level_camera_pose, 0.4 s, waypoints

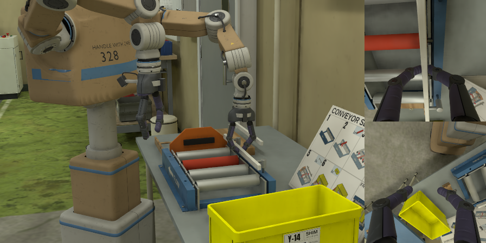R -86 318 1183, 0 100 0, 39 0 92, 50, tips 0 -34 146, 0 33 146. L 185 499 1576, -3 100 0, 98 3 21, 5, tips 0 10 145, 0 -11 146. Base. Camera 613, -1 24 97, 100 3 0
R478579546500600500539500592050t500500500i500500500 L546625644497600500598503521005t500500500i500500500 B500500500

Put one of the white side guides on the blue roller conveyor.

L546626644497600500598503521000t500468480i500543468
